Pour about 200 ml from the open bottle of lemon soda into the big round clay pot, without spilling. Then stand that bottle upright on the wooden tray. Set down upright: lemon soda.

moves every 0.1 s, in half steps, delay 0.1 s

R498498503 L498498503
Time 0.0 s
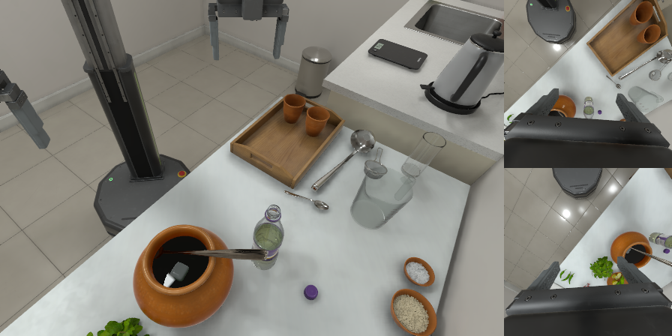C550 R419581319500600500599500515110e377553373 L506576382500600500599500515110e524548447

R498502503 L498502503
R495514503e501510496 L498514503e497524495
R495532503e501528496 L498530503e498540493
R496544502e501538496 L496542502e497552495
R499550502e500540497 L499550502e494556495
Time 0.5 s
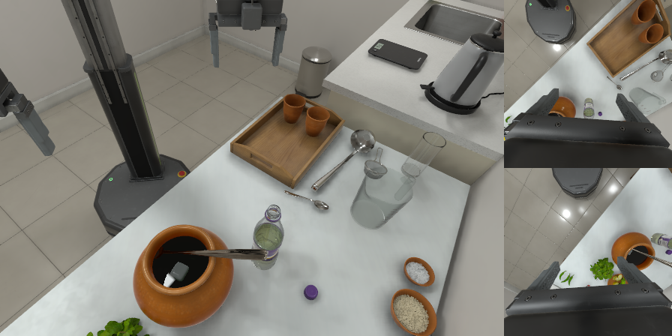C550 R419586319500600500599500515110e377556373 L506581382500600500599500515110e524552447

R498552503e501540498 L499552502e494556498
R496544505e500536497 L498542503e495550496
R496534505e501532496 L496534505e498544493
R495536503e501534496 L496534505e498546493
R496540502e501536496 L498540503e497548495
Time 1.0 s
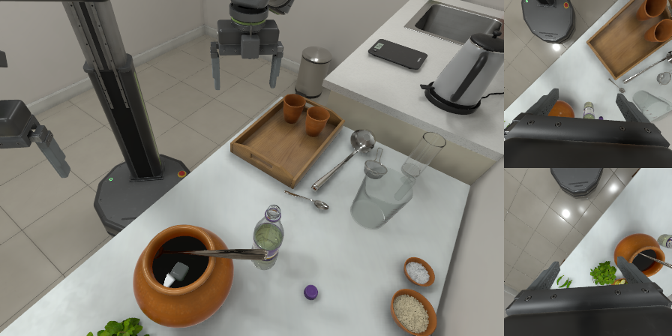C550 R419599319500600500599500515110e377569374 L506594382500600500599500515110e523564448

R496536502e499534494 L499536502e498546493
R498524503e501526493 L499524502e501536493
hold
hold
hold
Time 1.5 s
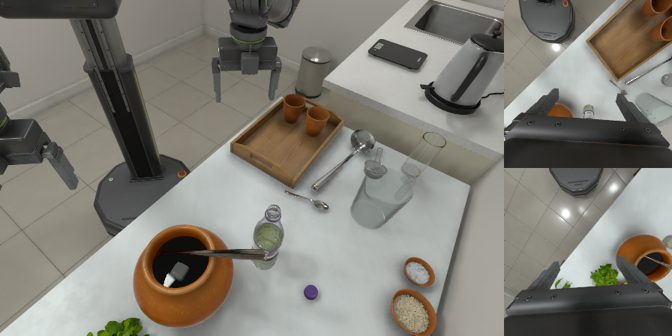C550 R419606319500600500599500515110e377578373 L507600382500600500599500515110e524573447

L495500503
hold
hold
L497502498498496503500
L494508495495492506500
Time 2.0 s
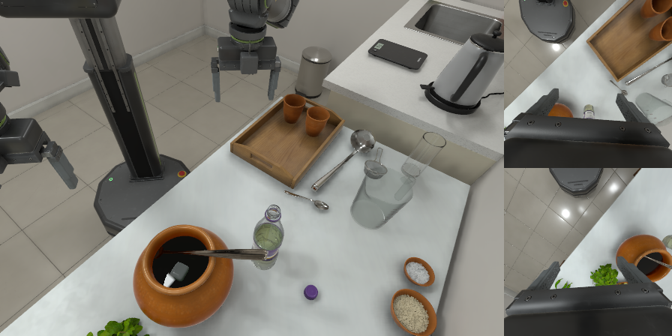C550 R419606319500600500599500515110e377577373 L506601382499600500599500515110e524573447

L493514489492484514500
L492520484490476523500
L490526477488468528500
L490530471485460534500
L491530467484456539500
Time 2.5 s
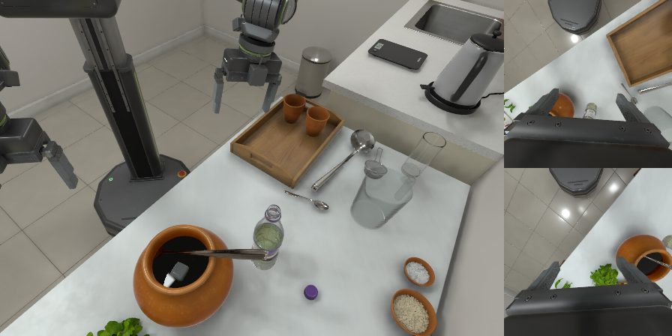C550 R419606319500600500599500515110e377577373 L504607376481598489591522536110e524572452

L492528468483456540500
L491526470485456542500
L492526468485454542500
L492524468484456543500
L494522469484456543500
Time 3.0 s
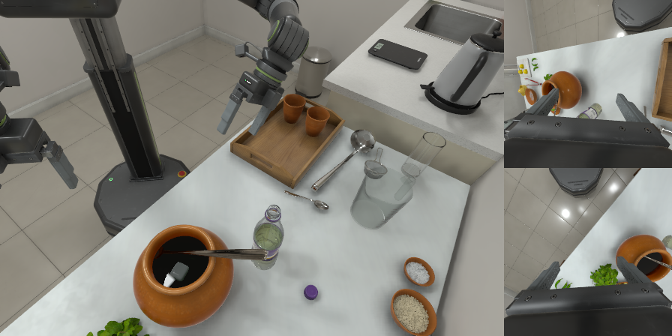C550 R419606319500600500599500515110e377577373 L503615367455581462553558562110e523574460

L495522471482456542500
L498520470482456542500
L498518470481456543500
L498518470482456542500
L501518473483456540500
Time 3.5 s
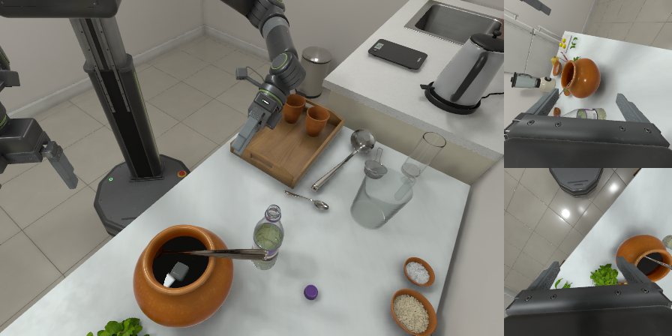C550 R419606319500600500599500515110e377577373 L503621358450552430497579561110e518584468

L503516474480456541500
L504518475482454539500
L506518477484454539500
L507516478486454540500
L509518479486452540500
